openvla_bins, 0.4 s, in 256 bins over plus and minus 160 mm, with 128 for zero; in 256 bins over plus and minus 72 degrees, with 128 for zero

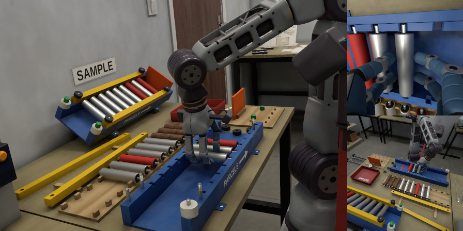R 87 101 915, 23 82 52, -41 56 -71, 28, tips 19 -23 147, 18 22 147, -18 22 146, -18 -22 147. Camera 434, -10 -95 -30

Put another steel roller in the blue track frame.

109 106 120 128 128 128 58 128 128 128 128 128 128 128 128 128 128 128 128
